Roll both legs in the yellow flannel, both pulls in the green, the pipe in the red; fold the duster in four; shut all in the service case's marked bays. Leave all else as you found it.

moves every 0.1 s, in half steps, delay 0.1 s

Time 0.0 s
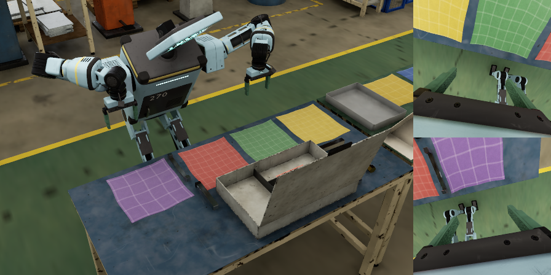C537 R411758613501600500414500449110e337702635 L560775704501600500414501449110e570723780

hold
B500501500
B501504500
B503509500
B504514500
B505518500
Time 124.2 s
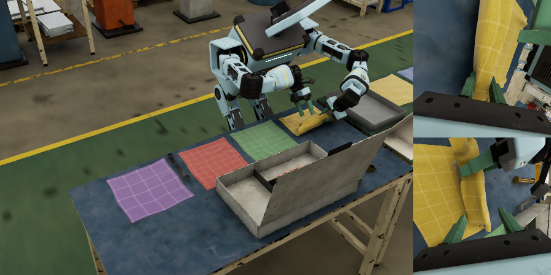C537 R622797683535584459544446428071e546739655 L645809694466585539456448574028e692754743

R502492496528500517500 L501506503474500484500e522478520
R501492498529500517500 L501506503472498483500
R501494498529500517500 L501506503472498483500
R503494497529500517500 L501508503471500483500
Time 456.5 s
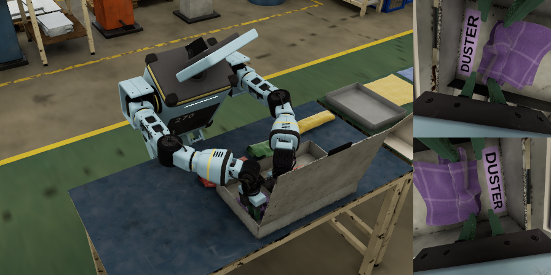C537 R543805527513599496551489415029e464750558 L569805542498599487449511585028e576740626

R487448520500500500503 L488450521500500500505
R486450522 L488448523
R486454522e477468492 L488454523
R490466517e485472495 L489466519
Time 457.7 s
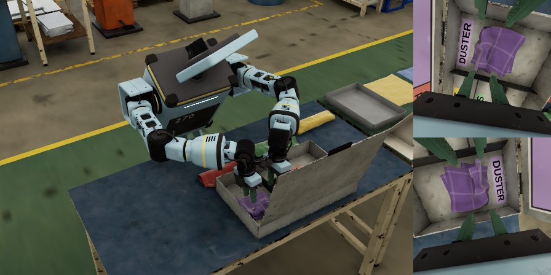C537 R539790533513599496551490415035e457742555 L565790549498599487449511585035e581731631

R507520490504500502503 L501518487503500503495
R509532484504500502500 L500530480503500503500
R511540481506500501500 L502538477503500503495e473528477
R510542483 L502538477503500503500e469524477
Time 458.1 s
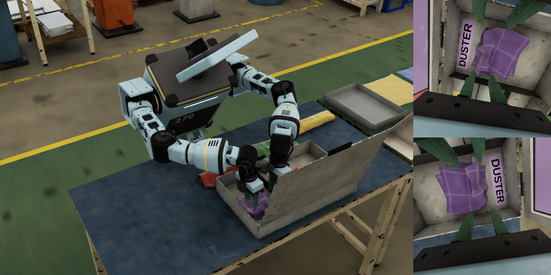C537 R541795531512599498552492415038e460744556 L565795546496599489449508586028e579735628

R508538488504500502500 L502536481503500503500
R505534493 L500532491
R503530497 L499530497
R500526500 L499526497
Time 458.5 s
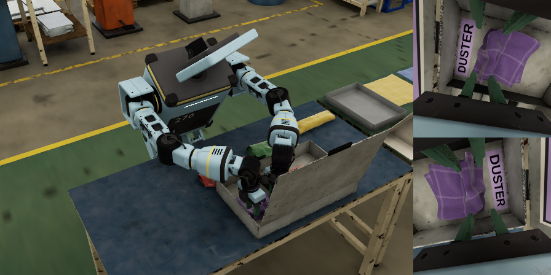C537 R542804529511599501552495414038e465750558 L565803543494599491449505586028e573741624

R498528499 L499528497
R499526497 L498526499
R500524500 L498524499
R502522501 L500520500
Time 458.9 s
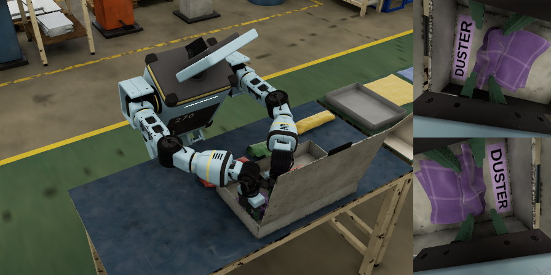C537 R542809529511599501552495414038e465753558 L565809542494599490449505586028e573745624

R500518500 L500518500
R500512500 L501512498
R500508500 L501508498
R500504500 L500504500
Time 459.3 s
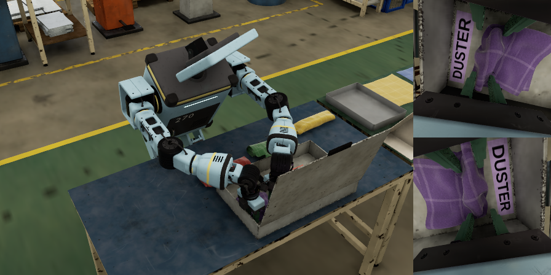C537 R542812529511599501552495414038e465754559 L565812542494599490449505586028e572746623

R500502500
hold
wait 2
R500500500500500500494 L500500500500500500494
hold
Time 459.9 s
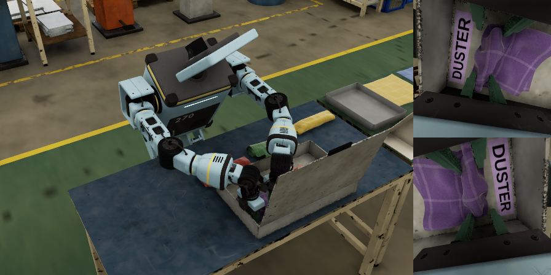C537 R542813529511599501552495414038e465754559 L565812542494599490449505586028e572746623

hold
hold
R500500500500500500493 L501500498500500500496
hold
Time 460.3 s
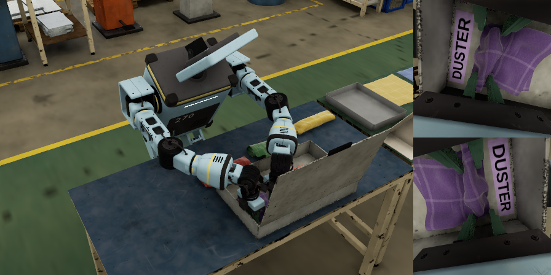C537 R542813529511599501552495414026e465754559 L565812542494599490449505586018e572746623

hold
hold
R501500498500500500492 L500500500500500500495
hold
L501500498
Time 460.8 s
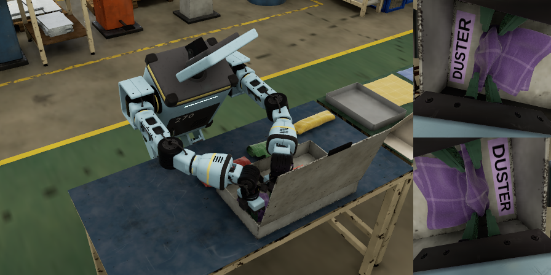C537 R542812528511599501552495414017e465754559 L565812542494599490449505586016e572746623

hold
R500502500500500500494 L500500500500500500494
hold
hold
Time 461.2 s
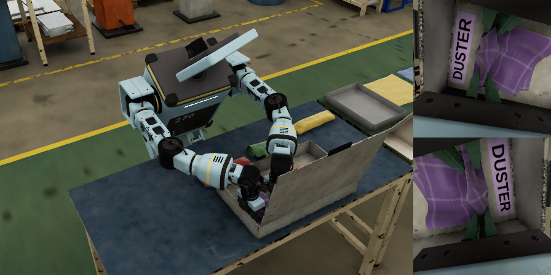C537 R542813528512599501552495414012e465754559 L565812542494599490449505586015e572747623

R500500500
R500500500500500500496 L501502498500500500493
hold
hold
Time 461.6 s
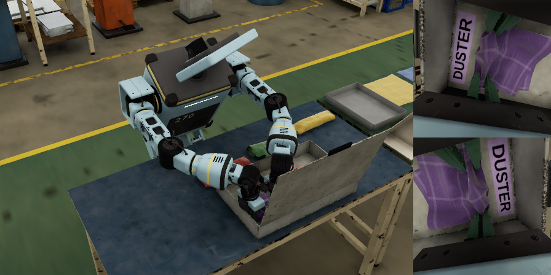C537 R542813528512599501552495414005e465755559 L565812542494599490449505586013e572747623

hold
R500500500500500500495 L500500500500500500494
hold
L503500499
hold
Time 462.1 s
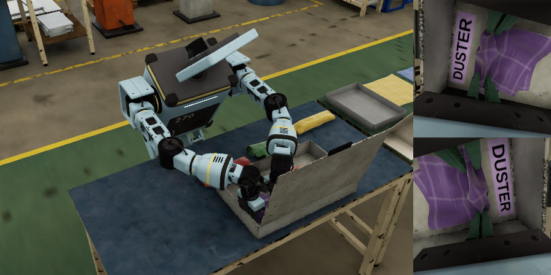C537 R542813528512599501552495414002e465755559 L565812542494599490449505586012e571747623

L500500500
hold
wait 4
R497494501 L499494502
R496486505 L498488505
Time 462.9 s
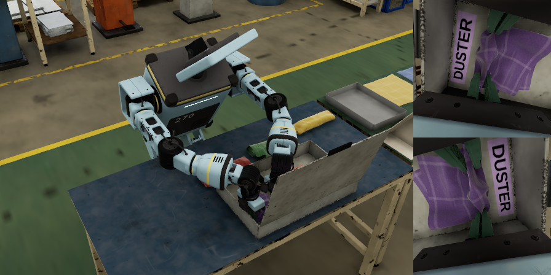C537 R542813529512599501552495414002e465754559 L565812542494599490449505586012e572746623

R495476507 L496478509
R494470508 L495472511
R493468510 L494468513
R493468510e486478492 L494468513e512472512
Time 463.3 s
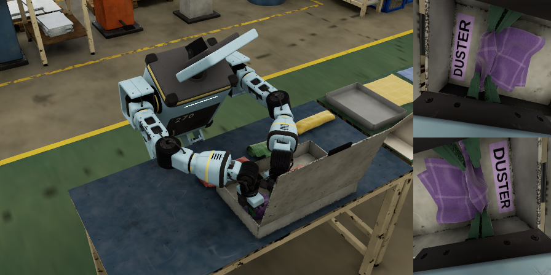C537 R541808530512599501552495414002e463752557 L565807543494599490449505586012e574744624

R494474508 L496476509
R496482505 L498484505
R499492502 L498492504
R500498500
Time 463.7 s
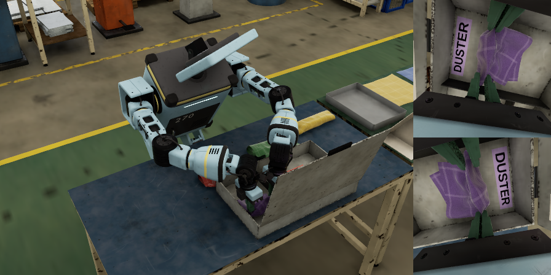C537 R540802532512599501552495414002e461749556 L563802545494599490449505586012e577739626

hold
hold
R496488505 L498490505
R492474512 L494476513
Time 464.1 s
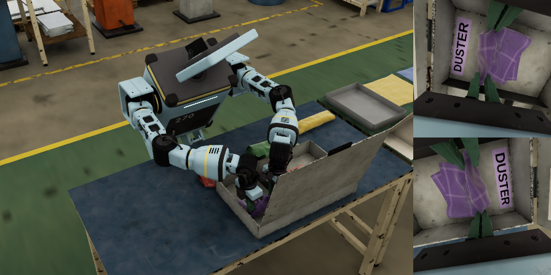C537 R540801532511599501552495414002e460748556 L563801546494599490449505586012e577738627

R489456519 L491458520502500501500
R487444525502500501500 L488448527
R483440528 L486442531
R480444530e478468495 L485446533502500501500e515458524
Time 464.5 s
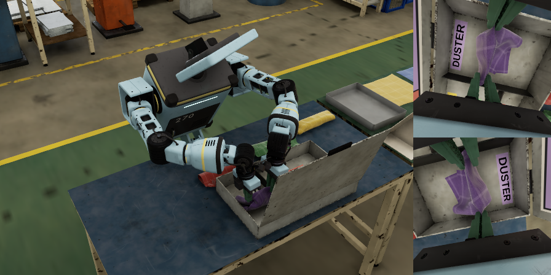C537 R537792536511599502551495414002e457745555 L561792550494599491449505586012e580734629

R481450533504500502500e480466496 L483450534504500502500
R478454534e483476495 L482454536504500502500
R477458536503500503500e480482496 L480458539504500502500
R476458540e480478496 L480458541504500502500
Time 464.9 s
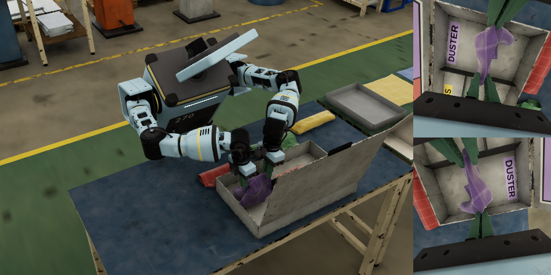C537 R533781544511599503551497414002e452738553 L557781558493599492449503586012e583725634

R478458540504500502500 L479458539
R478466534 L480466535503500503500
R484476526 L484478526
R490484517 L490484517502500501500
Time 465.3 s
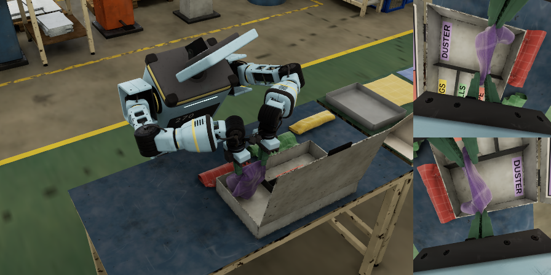C537 R528772552510599505551499414002e447734553 L552772567491599494449500586012e587719640

R494492508501500503500 L496492509
hold
hold
hold
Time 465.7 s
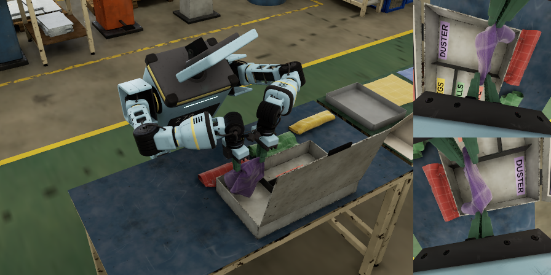C537 R527771553509599505551500414002e447733553 L551771568491599495449500586012e587719641

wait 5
R500500500
hold
L500502500498500504500
R500498500 L498504499497500507500
R500494500 L496508498492500512500
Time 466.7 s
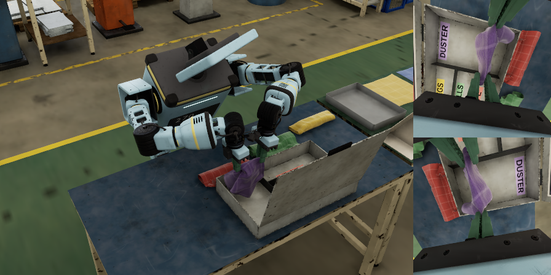C537 R527771553509599505551500414002e447733553 L551772568488599493449500586012e588720641

R500492500 L496512498491500516500
R500492500 L495516498488500521500e529522519
R500490500 L495518498485500524500e534526526
R500488500 L495518498485500524500
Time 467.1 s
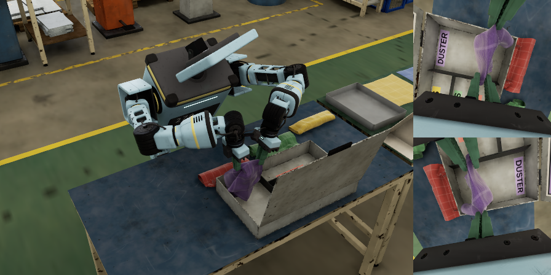C537 R527769553509599505551500414002e447732553 L550775567474595484448500586012e595724646

R500490500 L495516498487500525500
R500490500 L495516498488500523500
R500492500 L496514498488500521500
R500492500 L496510498491500516500
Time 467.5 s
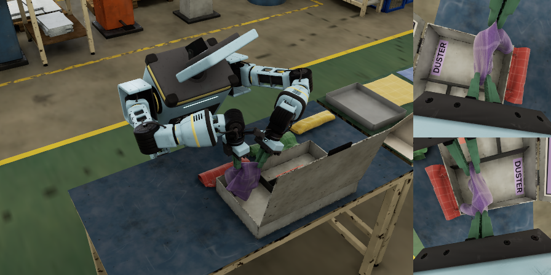C537 R527767553509599505551500414002e448732553 L549778566460589476448500586012e599731649

L498508499494500508500
L500504500498500504500
hold
R499498497
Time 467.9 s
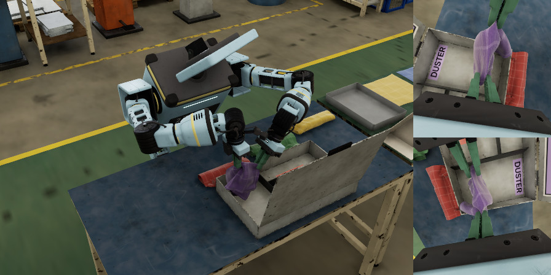C537 R527767554509599505551500414002e448731553 L549778566455585472448500586012e602735652

hold
hold
hold
hold
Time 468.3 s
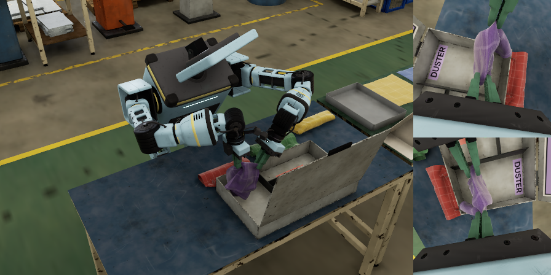C537 R527767553509599505551500414002e448731553 L549778566455585472448500585012e602735652

hold
hold
hold
hold
hold
